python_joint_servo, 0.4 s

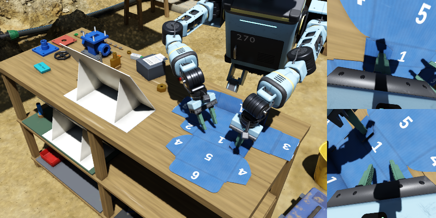R joints 109 20 -95 67 102 -55 -15, 640 -35 43, 16 47 -87, 85 -51 -12, 46. L joints 114 1 -115 28 120 -75 16, 672 102 21, -2 -15 -99, -12 -98 15, 0. Torso joints 421. Base. Camera 1609 232 924, -69 -34 -63, -45 89 1
right.servo_j([1.904, 0.346, -1.650, 1.166, 1.773, -0.958, -0.262])
right.gripper.move(0.046)
left.servo_j([1.982, 0.023, -2.006, 0.487, 2.098, -1.310, 0.271])
left.gripper.move(0.000)
torso.move(0.421)
base.move(0.000, 0.000, 0.000)

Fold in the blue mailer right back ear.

right.servo_j([1.996, 0.362, -1.764, 1.171, 1.701, -1.097, 0.276])
right.gripper.move(0.023)
left.servo_j([1.956, 0.001, -2.007, 0.434, 2.098, -1.311, 0.245])
